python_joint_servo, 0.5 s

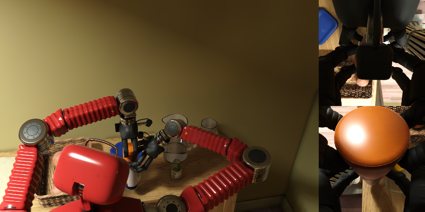R joints 116 76 -106 125 -48 54 -140, 411 -179 205, 4 75 -66, 100 -6 0, 46, tips 18 -30 145, 18 32 146, -18 31 146, -18 -31 145. L joints 119 -11 -84 72 -69 98 -97, 413 -176 276, -1 0 -100, -100 5 1, 39, tips 20 27 145, 18 -28 146, -18 -27 146, -18 27 145. Torso joints 356. Camera -652 -38 1333, 76 -18 -62, -23 -97 0
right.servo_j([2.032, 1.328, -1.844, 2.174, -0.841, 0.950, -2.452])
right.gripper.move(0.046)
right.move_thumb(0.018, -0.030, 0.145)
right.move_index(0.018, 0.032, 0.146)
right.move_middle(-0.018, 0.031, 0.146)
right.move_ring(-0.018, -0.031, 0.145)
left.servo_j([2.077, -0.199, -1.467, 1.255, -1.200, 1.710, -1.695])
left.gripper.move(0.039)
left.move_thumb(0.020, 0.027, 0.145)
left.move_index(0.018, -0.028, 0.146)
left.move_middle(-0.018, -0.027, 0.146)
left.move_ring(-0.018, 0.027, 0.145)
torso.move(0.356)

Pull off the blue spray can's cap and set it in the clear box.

right.servo_j([2.032, 1.329, -1.844, 2.176, -0.843, 0.946, -2.450])
right.gripper.move(0.031)
right.move_thumb(0.018, 0.003, 0.132)
right.move_index(0.018, -0.017, 0.121)
right.move_middle(-0.018, -0.018, 0.120)
right.move_ring(-0.018, 0.017, 0.121)
left.servo_j([2.100, -0.206, -1.448, 1.221, -1.186, 1.738, -1.707])
left.gripper.move(0.024)
left.move_thumb(0.019, -0.006, 0.130)
left.move_index(0.018, 0.020, 0.119)
left.move_middle(-0.018, 0.020, 0.120)
left.move_ring(-0.018, -0.019, 0.121)
